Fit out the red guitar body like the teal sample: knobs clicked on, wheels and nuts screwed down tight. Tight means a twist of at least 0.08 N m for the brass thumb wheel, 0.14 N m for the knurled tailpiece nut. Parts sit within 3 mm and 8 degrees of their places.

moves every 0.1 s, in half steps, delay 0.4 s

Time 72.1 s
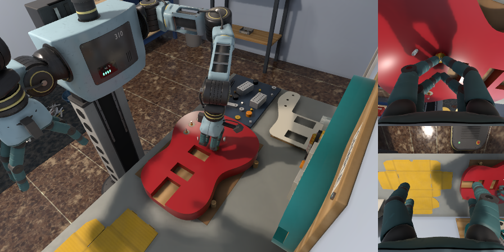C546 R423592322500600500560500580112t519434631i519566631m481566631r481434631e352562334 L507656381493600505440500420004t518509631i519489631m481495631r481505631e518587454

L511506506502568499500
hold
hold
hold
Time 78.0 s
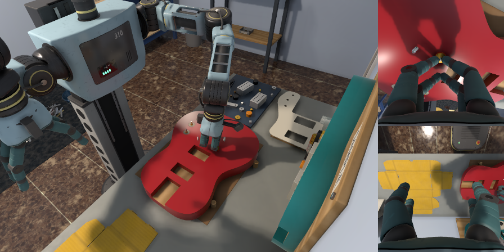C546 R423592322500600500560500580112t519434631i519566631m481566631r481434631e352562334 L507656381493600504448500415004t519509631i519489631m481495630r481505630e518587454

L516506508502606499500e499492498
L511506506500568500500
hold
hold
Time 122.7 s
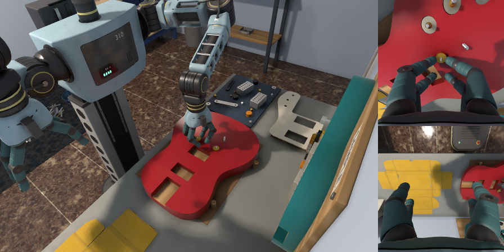C546 R424592322500600500560500580112t519434631i519566631m481566631r481434631e352562334 L498656387505600493586500550015t518515631i519484631m481484631r481516631e520579460

hold
hold
L500502504t500496500i500504500m500505500r500495500
L500504504
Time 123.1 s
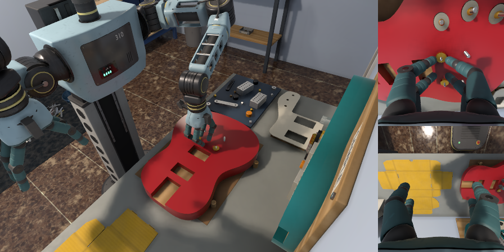C546 R424592322500600500560500580112t519434631i519566631m481566631r481434631e352562334 L499656387507600494570500572015t518515631i519484631m481484631r481516631e519579460

L500506504t500496500i500504500
L499506503500504500500t500496500i500504500m500505500r500495500
L497506499500522500500t500496500i500504500m500505500r500495500
L495506498500546500500t500495500i500505500m500505500r500495500
L490506496500582500500t500494500i500506500m500505500r500495500
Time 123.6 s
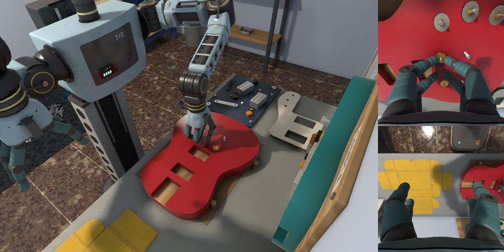C546 R424592322500600500560500580112t519434631i519566631m481566631r481434631e352562334 L499656387507600494570500572009t518512631i519487631m481488631r481512631e519579460

L485508495500610500500
L481508495498630501500t500494499i500507499e502510499
L478508498498640501500t500495498i500506498m500505498r500495498e501510497
L477510503498642501500t500489495i500515493m500514493r500486493e503508501
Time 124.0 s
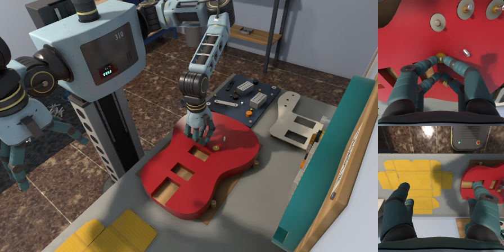C546 R423592322500600500560500580112t519434631i519566631m481566631r481434631e352562334 L499656387506600494579499561007t518511632i519488632m481493631r481507631e519579460

L479510507498644501500t500484491i500523487m500522487r500478487
L480508510498644501500t500482490i500526485m500524485r500476485
L482508514499644503500
L484508520499644503500m500523486r500477486
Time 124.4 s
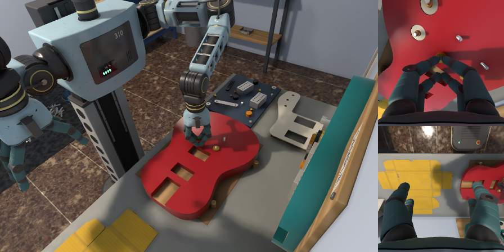C546 R424592322500600500560500580112t519434631i519566631m481566631r481434631e352562334 L495656386499600492599500488004t518510632i519490632m481494631r481506631e520580460

L487508521501642502500
L492508523498642501500
L495508524498644501500
L499508524499644503500
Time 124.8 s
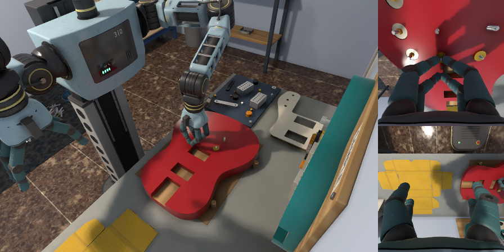C546 R423592322500600500560500580112t519434631i519566631m481566631r481434631e352562334 L493656387494600495569500428004t519510631i519490632m481495631r481505631e520581460

L504508524501644502500
L509508522501644502500
L513508521501644502500
L516508517501644502500
